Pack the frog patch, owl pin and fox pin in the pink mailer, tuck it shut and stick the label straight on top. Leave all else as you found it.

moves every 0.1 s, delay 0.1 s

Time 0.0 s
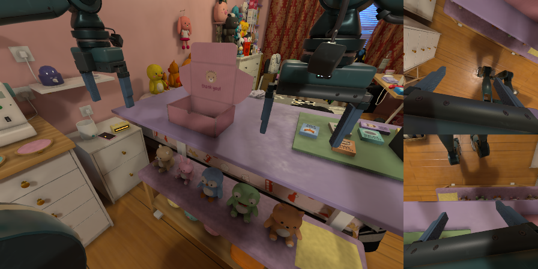C531 R547538315500600499407500536110e600495262 L443533349499600500593501463110e400496290 E522532

hold
R500498500 L500498500
R500493500e500493500 L500493500e500493500
R500486500e500485500 L500486500e500485500
R500480500e500480500 L500479500e500480500
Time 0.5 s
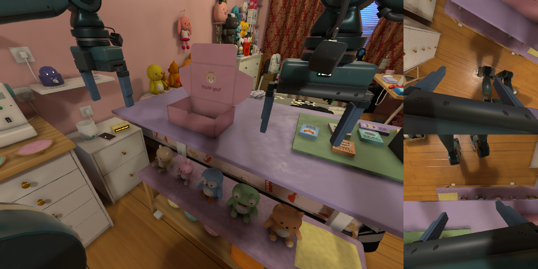C531 R548537315500600499407500536110e600496262 L443533349499600500593501463110e400497290 E522532

R500475500e499478500 L500475500e501478500
R500475500e499478500 L500475500e501477500
R500477500e499478500 L500477500e501478500
R500479500e500479500 L500479500e500479500
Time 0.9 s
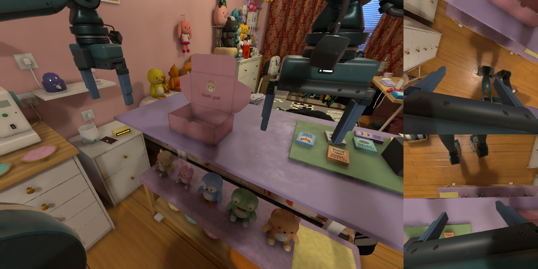C531 R548536315500600499407500536110e600496262 L443531349499600500593501463110e401496290 E522532

R500480500e500479500 L500480500e500479500
R500480500e500480500 L500481500e500480500
R500480500e500480500 L500480500e500480500
R500480500e500480500 L500480500e500480500
